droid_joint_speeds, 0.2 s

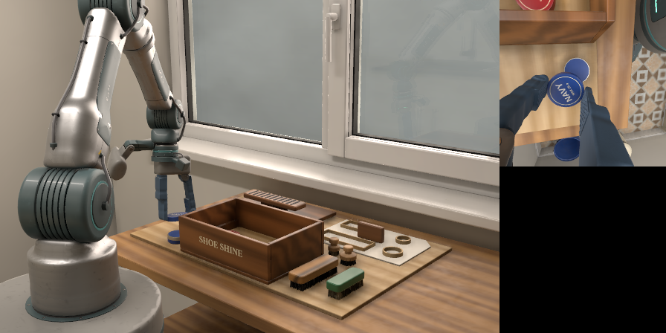R joints -32 32 108 -1 50 -38, 436 250 68, -15 -10 -98, -93 35 10, 56. Torso joints 66. Base. Camera -485 -916 578, 70 67 -26, 68 -73 -2

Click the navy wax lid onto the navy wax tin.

[-0.11, -0.02, 0.07, -0.11, 0.03, -0.08, 0.48, 0.000, 0.000, 0.000, 0.00]
